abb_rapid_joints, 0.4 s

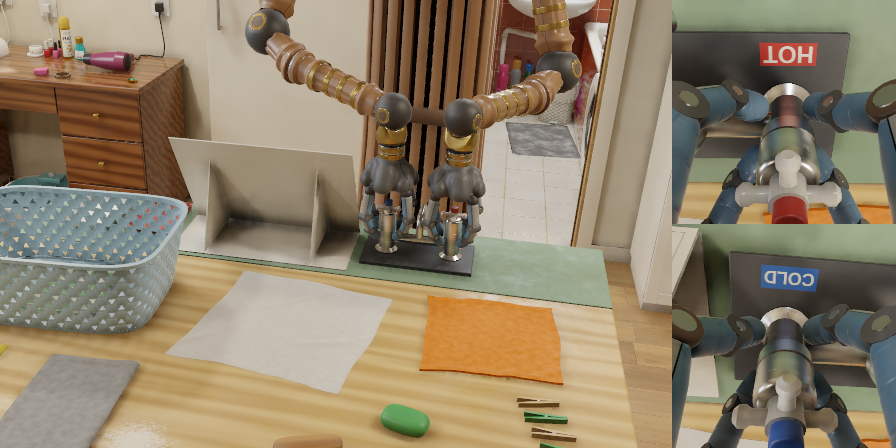R joints 21 40 -96 82 41 -80 13, 536 64 66, 0 0 -100, 56 83 0, 47, tips 0 -33 178, 34 0 178, 0 33 178, -33 1 178. L joints -96 -20 73 99 19 -92 -13, 519 211 66, 0 0 -100, -79 62 0, 46, tips 0 34 178, 32 2 177, -1 -32 177, -33 2 177. Torso joints 619. Base. Camera 2168 463 899, -85 -27 -44, -32 95 2
T_ROB_R: MoveAbsJ [20.5,40.1,-95.8,82.1,40.6,-79.9,12.7], vmax, fine, tool0;
T_ROB_R: g_MoveTo 46.9;
T_ROB_R: Set_thumb [0.0,-33.5,178.2];
T_ROB_R: Set_index [33.5,-0.3,178.0];
T_ROB_R: Set_middle [-0.1,33.0,177.7];
T_ROB_R: Set_ring [-32.5,1.1,177.5];
T_ROB_L: MoveAbsJ [-96.3,-20.0,72.8,98.8,19.2,-92.2,-12.6], vmax, fine, tool0;
T_ROB_L: g_MoveTo 46.2;
T_ROB_L: Set_thumb [0.0,34.1,177.9];
T_ROB_L: Set_index [32.0,2.3,177.4];
T_ROB_L: Set_middle [-0.8,-31.8,177.3];
T_ROB_L: Set_ring [-32.9,1.8,177.5];
Set_torso [618.7];
Set_base [0.0,0.0,0.0];

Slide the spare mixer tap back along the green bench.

T_ROB_R: MoveAbsJ [20.8,40.3,-95.6,83.6,40.2,-81.3,13.8], vmax, fine, tool0;
T_ROB_R: g_MoveTo 52.5;
T_ROB_R: Set_thumb [0.0,-35.5,178.7];
T_ROB_R: Set_index [36.7,-0.3,178.8];
T_ROB_R: Set_middle [-0.3,36.7,178.2];
T_ROB_R: Set_ring [-35.8,0.8,178.1];
T_ROB_L: MoveAbsJ [-96.3,-20.4,72.8,100.3,19.3,-93.5,-12.7], vmax, fine, tool0;
T_ROB_L: g_MoveTo 52.7;
T_ROB_L: Set_thumb [0.0,36.7,178.5];
T_ROB_L: Set_index [35.9,0.3,178.8];
T_ROB_L: Set_middle [0.3,-36.0,178.7];
T_ROB_L: Set_ring [-36.3,-0.1,178.2];
Set_base [0.0,0.1,0.0];
